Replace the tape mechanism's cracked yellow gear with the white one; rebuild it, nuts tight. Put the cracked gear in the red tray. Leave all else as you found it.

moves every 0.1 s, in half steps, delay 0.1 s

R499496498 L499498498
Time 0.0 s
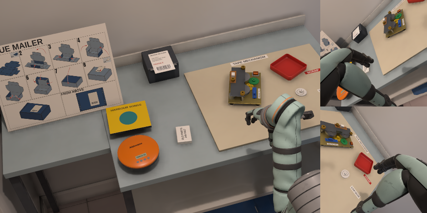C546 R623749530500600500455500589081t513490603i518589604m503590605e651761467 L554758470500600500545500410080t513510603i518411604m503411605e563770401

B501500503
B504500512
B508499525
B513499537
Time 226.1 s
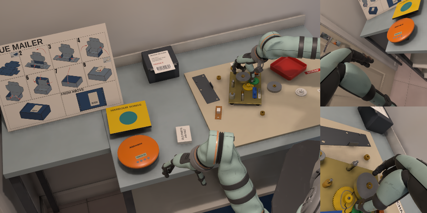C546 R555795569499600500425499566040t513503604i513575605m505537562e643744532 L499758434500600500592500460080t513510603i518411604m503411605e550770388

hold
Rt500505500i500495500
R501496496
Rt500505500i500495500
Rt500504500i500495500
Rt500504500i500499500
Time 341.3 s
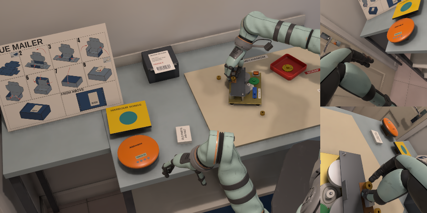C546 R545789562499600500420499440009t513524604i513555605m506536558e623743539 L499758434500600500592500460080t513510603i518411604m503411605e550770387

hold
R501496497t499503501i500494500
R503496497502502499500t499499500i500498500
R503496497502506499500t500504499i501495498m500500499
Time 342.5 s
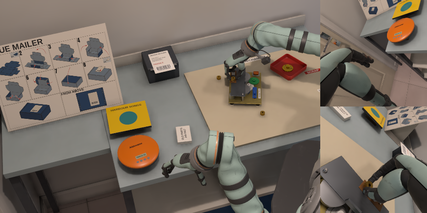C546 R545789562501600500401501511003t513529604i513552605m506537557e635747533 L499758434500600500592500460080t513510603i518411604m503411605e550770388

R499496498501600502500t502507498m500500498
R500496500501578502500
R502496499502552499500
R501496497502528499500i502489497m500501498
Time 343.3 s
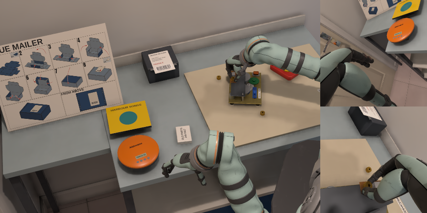C546 R545789562499600500440499580004t513528604i514550605m506538553e629759521 L499758434500600500592500460080t513510603i518411604m503411605e549770387

R501496497500496500500t500502499i500497499
R501496497500486500500t500499500i500501500
R503496495499454498500t500499500i500501500
R503496495499418498500t500498500i500502500
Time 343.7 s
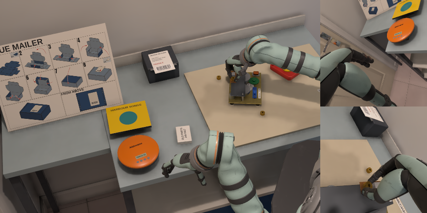C546 R545789562499600500436499577005t513527604i513551605m506538553e630758522 L499758434500600500592500460080t513510603i518411604m503411605e549770387

R503496497500402500500t500497500i500502500e533438554
R504496499501398502500t500499500
R502496499501398502500e486458540
R497494499498398501500i500499499
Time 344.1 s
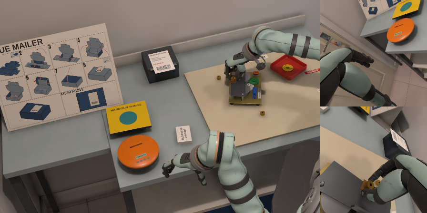C546 R546790562500600500402500519009t513524604i513555606m506538553e636746533 L499758434500600500592500460080t513510603i518411604m503411605e550770388

R497494497498398501500e440482529
R499492498501406502500i500501500m500500501
R499494498501442502500t500499500m500499504
R499494498500480500500m500500505
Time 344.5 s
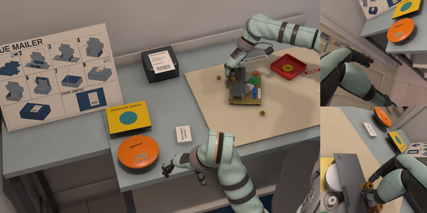C546 R545789562500600500415500447008t513525604i513554605m506538553e625742539 L499758434500600500592500460080t513510603i518411604m503411605e549770388

Rm500500505
Rm499499504
Rt500501501i500497500m499499505
Rt500504501i500495500
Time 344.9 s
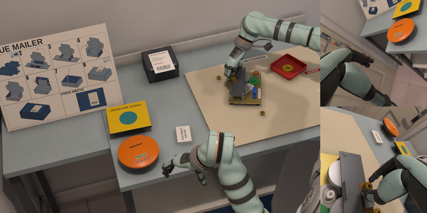C546 R545789562499600500420500439010t513524604i513555606m506537559e623741540 L499758434500600500592500460080t513510603i518411604m503411605e550770388

R501498497i500494500
R501498497500502500500t499505500i500494500
R501496497500504500500t499502499
R501496497500506500500t500506498i501495498m500500499
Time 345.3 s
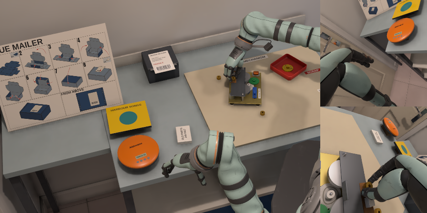C546 R545789562500600500420500440005t513526605i513551606m505536562e623741540 L499758434500600500592500460080t513510603i518411604m503411605e550770388

R502496499500510500500t501510497i502491497m500500497
R502496499500526500500t502513496i502489495
R504496499500548500500m500500497
R506498498500574500500i501489496m500500497e552512480
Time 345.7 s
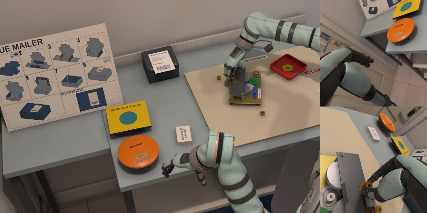C546 R545789562500600500414500449003t513528605i514550606m505537560e626741539 L499758434500600500592500460080t513510603i518411604m503411605e550770388

R506498498500592500500t501511497
R503496497501600502500t501510497m500500497e544518473
R501496497501602502500
R501496497500602500500e496552457
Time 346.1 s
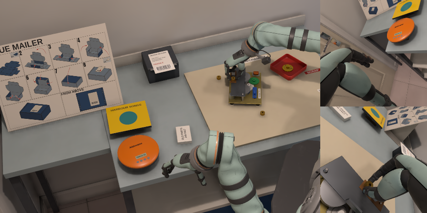C546 R545789562500600500401500511002t513529604i513552606m505537557e636744534 L499758434500600500592500460080t513510603i518411604m503411605e550770387

R499496498502598499500t501508498m500500498
R500496500503578501500
R500496500503552501500
R502496499502528499500t501511497i502488496m500501498
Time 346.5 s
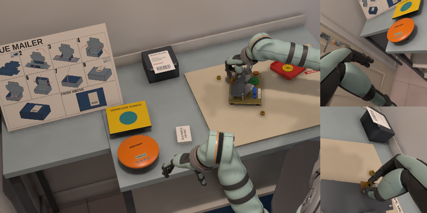C546 R545789562499600500430500572003t513528605i513551606m505537555e633755526 L499758434500600500592500460080t513510603i518411604m503411605e549770388

hold
hold
R501496497500496500500t501508497i502491497
R503496497500486500500t500503499i500497499
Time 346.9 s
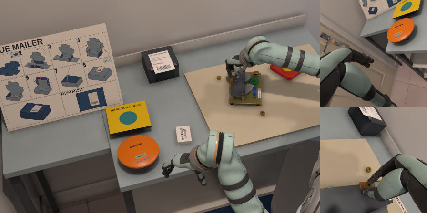C546 R545789562499600500440499580004t513528605i513550606m505538553e631757524 L499758434500600500592500460080t513510603i518411604m503411605e550770388

R503496497500452500500t500499500i500501500m500500501
R503498495499416498500i499501500
R503498497500402500500t500498500i500501500e530434551
R501496497501398502500t500497500i500501499e508444544
